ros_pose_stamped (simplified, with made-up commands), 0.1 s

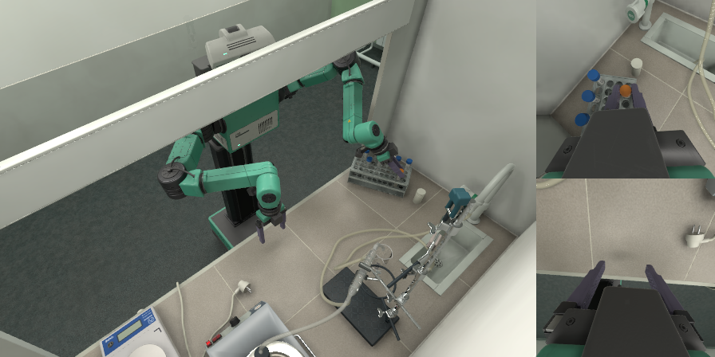R 483 -200 958, 1 0 -100, 0 -100 0, 75. L 590 320 975, 49 42 -76, 66 -75 0, 20. Camera 952 -522 1892, -54 37 -76, 61 79 -5
right_pose: {position: {x: 0.4828, y: -0.2002, z: 0.9583}, orientation: {x: -1.000, y: 0.002, z: -0.003, w: 0.001}}
right_gripper: {position: 0.0750}
left_pose: {position: {x: 0.5898, y: 0.3198, z: 0.9746}, orientation: {x: -0.879, y: -0.329, z: -0.323, w: 0.121}}
left_gripper: {position: 0.0199}

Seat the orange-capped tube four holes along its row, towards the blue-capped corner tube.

right_pose: {position: {x: 0.4857, y: -0.2178, z: 0.9889}, orientation: {x: -0.998, y: 0.035, z: -0.030, w: 0.032}}
right_gripper: {position: 0.0698}
left_pose: {position: {x: 0.5900, y: 0.3198, z: 0.9736}, orientation: {x: -0.879, y: -0.328, z: -0.323, w: 0.121}}
left_gripper: {position: 0.0349}
